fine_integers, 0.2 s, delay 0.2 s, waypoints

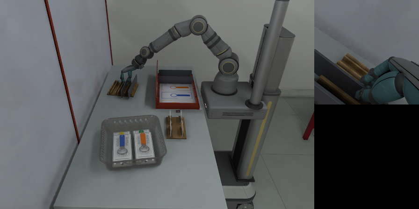R 626 -38 50, 10 19 -98, 99 -15 7, 0, tips 13 33 105, 21 45 106, 5 46 106. Base. Camera 433 1209 731, 1 -83 -55, -100 -1 0
62578,-3809,5015,-23059,-19871,-3065,18,1277,3273,10508,2057,4515,10607,548,4587,10551,0,0,0

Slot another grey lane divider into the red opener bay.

62517,-3876,6657,-23056,-19876,-3062,56,1371,4360,10115,1916,3952,10419,527,4345,10426,31,1,8
